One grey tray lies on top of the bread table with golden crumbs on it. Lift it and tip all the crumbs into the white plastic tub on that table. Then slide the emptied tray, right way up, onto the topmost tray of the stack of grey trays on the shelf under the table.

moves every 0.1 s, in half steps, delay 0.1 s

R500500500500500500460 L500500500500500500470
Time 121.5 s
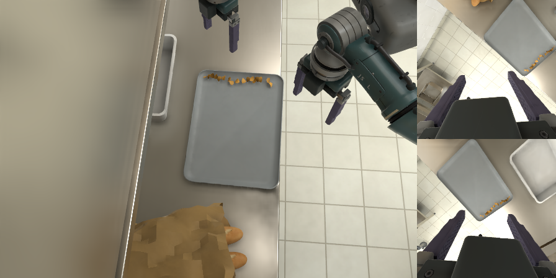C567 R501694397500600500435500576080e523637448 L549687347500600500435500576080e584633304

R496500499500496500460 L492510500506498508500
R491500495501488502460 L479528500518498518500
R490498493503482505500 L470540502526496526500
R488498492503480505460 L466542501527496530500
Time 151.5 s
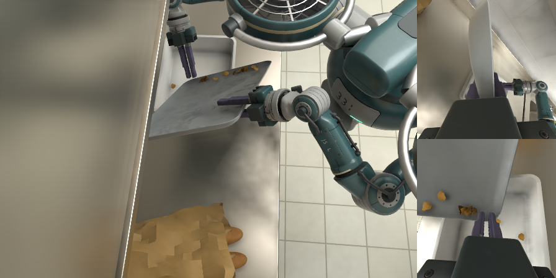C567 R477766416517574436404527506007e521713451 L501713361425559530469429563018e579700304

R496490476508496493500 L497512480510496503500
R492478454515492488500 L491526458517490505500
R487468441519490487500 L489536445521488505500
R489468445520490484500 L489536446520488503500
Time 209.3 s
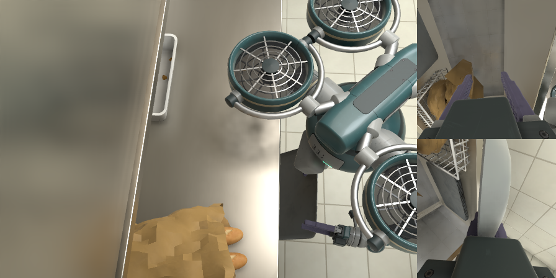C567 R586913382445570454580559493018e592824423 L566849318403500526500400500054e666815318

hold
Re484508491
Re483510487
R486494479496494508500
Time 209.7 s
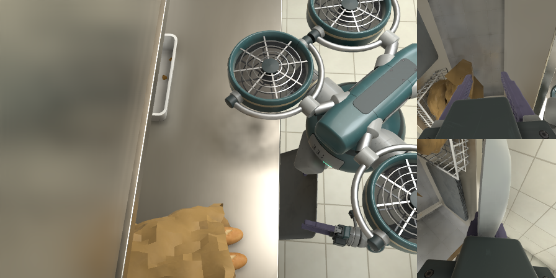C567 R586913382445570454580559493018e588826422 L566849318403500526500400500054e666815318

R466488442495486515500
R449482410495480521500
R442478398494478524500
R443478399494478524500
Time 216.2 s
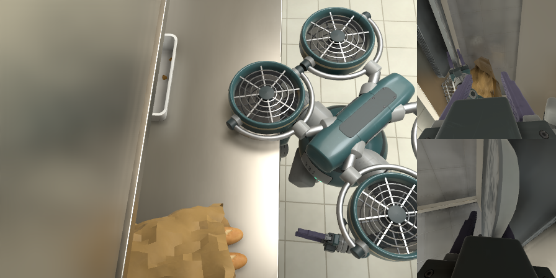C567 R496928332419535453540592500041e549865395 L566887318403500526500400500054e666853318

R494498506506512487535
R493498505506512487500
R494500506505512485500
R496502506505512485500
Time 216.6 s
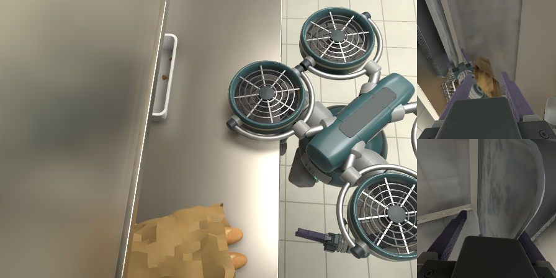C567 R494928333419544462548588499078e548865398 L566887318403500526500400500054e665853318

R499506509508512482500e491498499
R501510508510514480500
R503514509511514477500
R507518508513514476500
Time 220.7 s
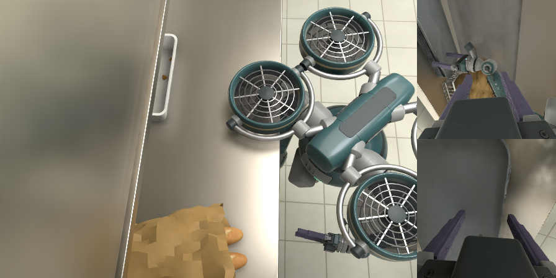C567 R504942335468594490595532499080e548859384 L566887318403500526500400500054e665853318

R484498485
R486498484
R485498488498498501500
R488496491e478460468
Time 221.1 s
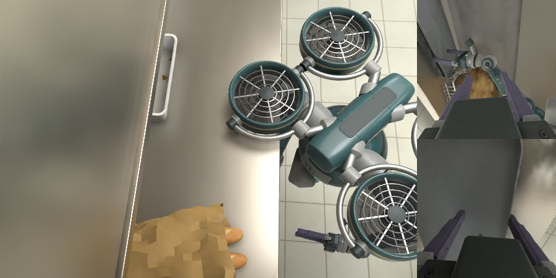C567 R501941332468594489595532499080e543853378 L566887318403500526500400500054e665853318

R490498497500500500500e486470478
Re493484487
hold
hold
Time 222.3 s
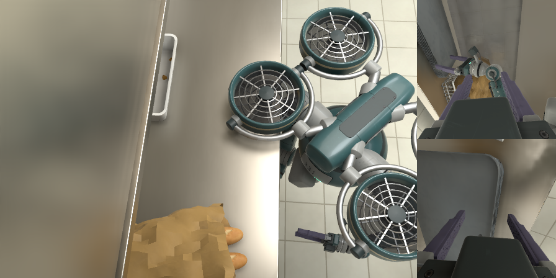C567 R510935338462592491593538498080e557864389 L566887318403500526500400500054e665853318

R554474579504516511500e567520574
R550480586504516511500
R538484588503514509495
R520490593504512505500
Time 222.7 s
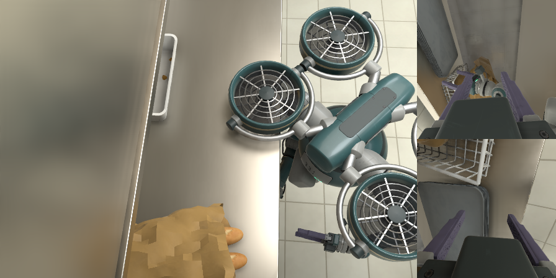C567 R520930355455589497589545489080e571868403 L566887318403500526500400500054e665853318

R497496592503510503500
R474502594
R466504582501502502495
R476504547
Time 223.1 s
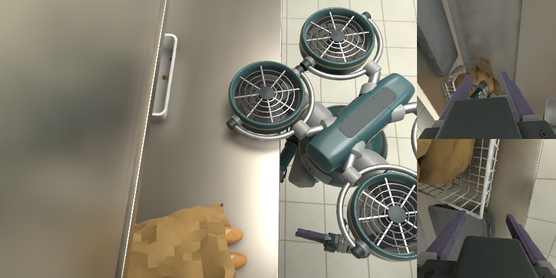C567 R519929374453588501587546485071e577868418 L566887318403500526500400500054e666853318

R492502513501500502495
hold
R503500497500500500495
hold
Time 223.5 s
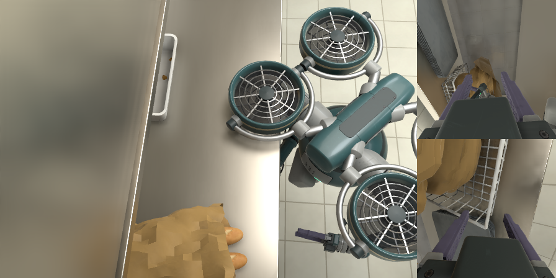C567 R517930377452588501587547485061e576868422 L566887318403500526500400500054e666853318

R499500503500500500495
hold
R500500500500500500495
hold
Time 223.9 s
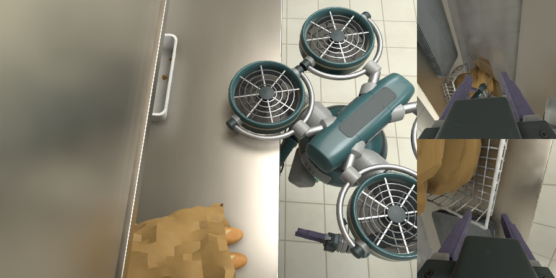C567 R517930378452588501587547485051e576868422 L566887318403500526500400500054e666853318

R502500499500500500495
R498510501
R492534503
R489554504502500499500
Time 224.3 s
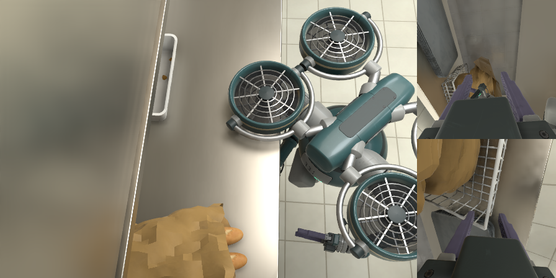C567 R517931378452588501587547485045e576868422 L566887318403500526500400500054e666853318

R491560503
R501550504
R522532507
R540516511
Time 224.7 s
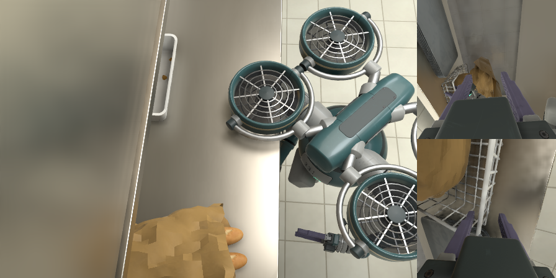C567 R516942378452588502587547485045e573868420 L566887318403500526500400500054e666853318

R552508515
R559504515
R563502516e531488523
R563502516
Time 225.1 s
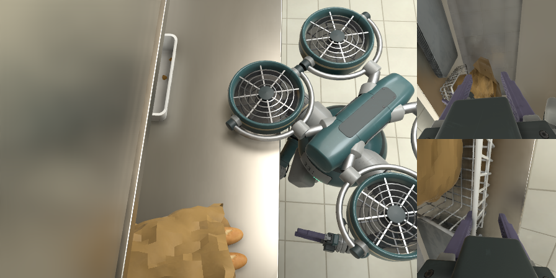C567 R525943381452588501587548485045e579867423 L566887318403500526500400500054e665853318

R561502516
R553502513
R532502508499500498500
R517494500
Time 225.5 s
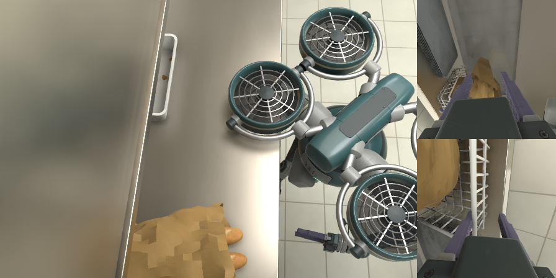C567 R536943384452588501587547486046e586864427 L566887318403500526500400500054e665853318

R512472498
R518450496
R525444498501500502500
R530448496502500506500
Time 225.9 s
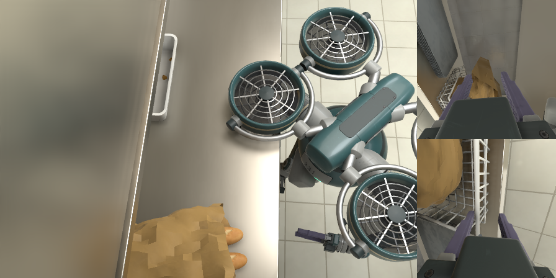C567 R539937384453588501587547485045e589862429 L566887318403500526500400500054e666853318

R543456489503500508500
R556464484502500512500
R573472478504500516500
R569480480503500514500
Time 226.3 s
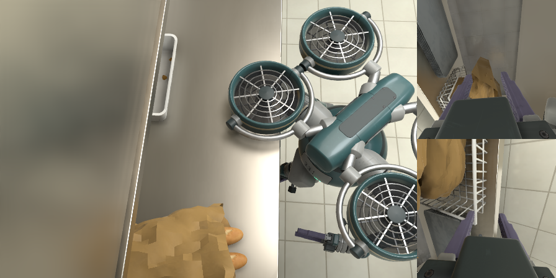C567 R548928382447585502584553486045e597857429 L566887318403500526500400500054e666853318

R542488487501500508500
hold
hold
hold
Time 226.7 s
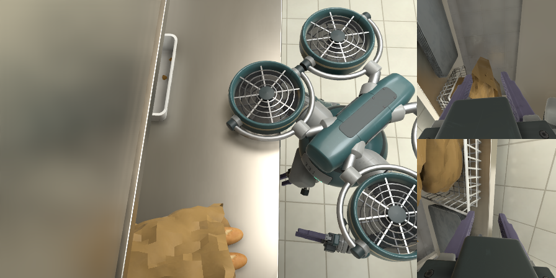C567 R556926379443582503581557487045e602854427 L566887318403500526500400500054e666853318

hold
hold
hold
hold
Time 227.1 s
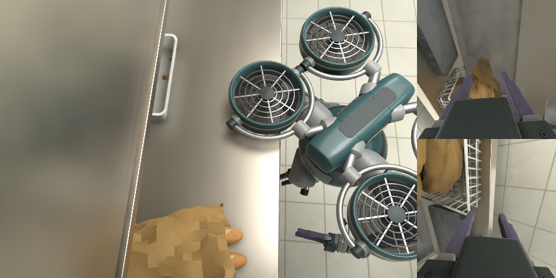C567 R556926379443582503581557487045e602854427 L566887318403500526500400500054e666853318

hold
hold
hold
hold
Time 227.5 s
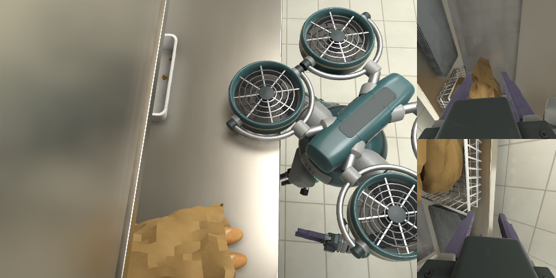C567 R556926379443582503581557487045e602854427 L566887318403500526500400500054e666853318

hold
hold
hold
hold
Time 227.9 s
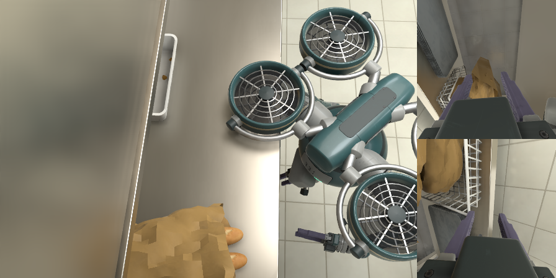C567 R556926379443582503581557487045e602854427 L566887318403500526500400500054e666853318

done
